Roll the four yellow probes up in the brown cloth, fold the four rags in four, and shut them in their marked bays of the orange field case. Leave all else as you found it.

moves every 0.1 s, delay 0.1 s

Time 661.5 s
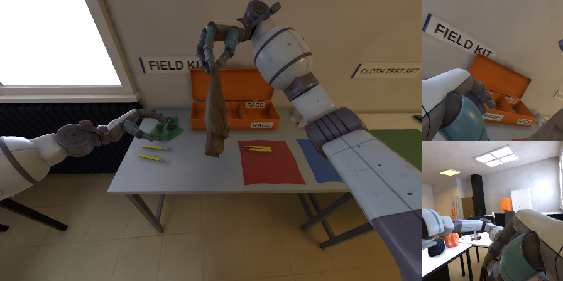C545 R502538362483564425411458484000t520556650i531568654m505567653e584571326 L448596364590542507500517401070t522487653i530397654m506397654e332564243 E500545

hold
hold
hold
hold
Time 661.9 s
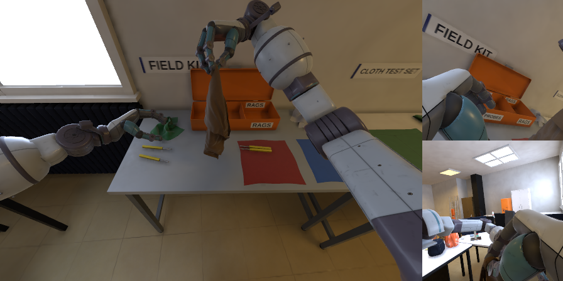C545 R502538362483564425411458484000t520556650i531568654m505567653e584571326 L448596364590542507500517401070t522487653i530397654m506397654e332564243 E500545

hold
hold
hold
hold
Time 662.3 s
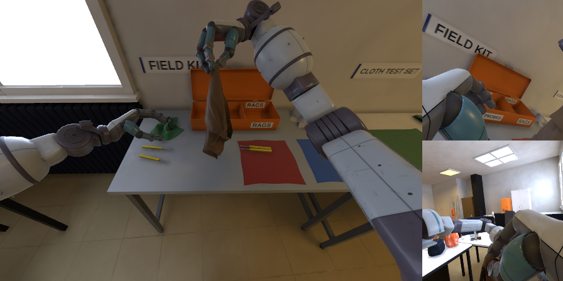C545 R502538362483564425411458484000t520556650i531568654m505567653e584571326 L448596364590542507500517401070t522487653i530397654m506397654e332564243 E500545

hold
hold
hold
hold
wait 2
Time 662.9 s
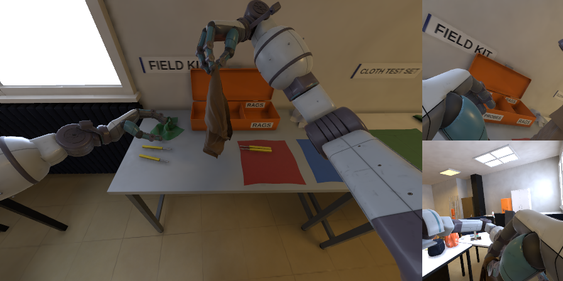C545 R502538362483564425411458484000t520556650i531568654m505567653e584571326 L448596364590542507500517401070t522487653i530397654m506397654e332564243 E500545

hold
hold
hold
hold
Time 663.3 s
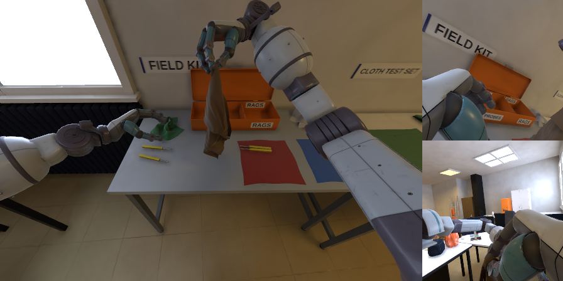C545 R502538362483564425411458484000t520556650i531568654m505567653e584571326 L448596364590542507500517401070t522487653i530397654m506397654e332564243 E500545

hold
hold
hold
hold
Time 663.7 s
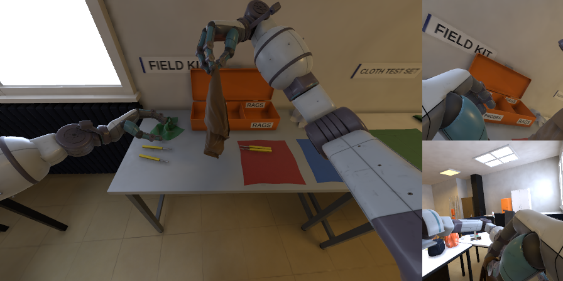C545 R502538362483564425411458484000t520556650i531568654m505567653e584571326 L448596364590542507500517401070t522487653i530397654m506397654e332564243 E500545

hold
hold
hold
hold
hold
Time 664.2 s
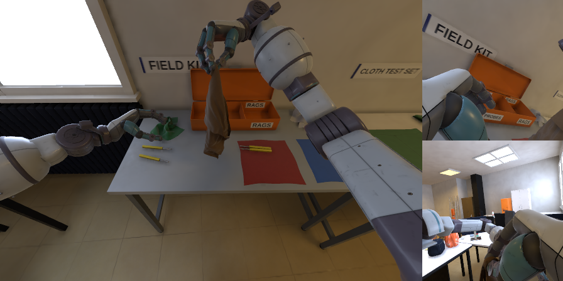C545 R502538362483564425411458484000t520556650i531568654m505567653e584571326 L448596364590542507500517401070t522487653i530397654m506397654e332564243 E500545

hold
hold
hold
hold
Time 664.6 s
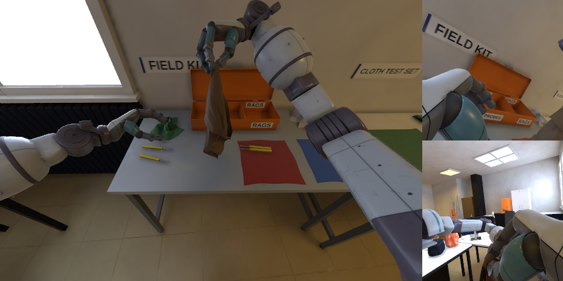C545 R502538362483564425411458484000t520556650i531568654m505567653e584571326 L448596364590542507500517401070t522487653i530397654m506397654e332564243 E500545

hold
hold
hold
hold
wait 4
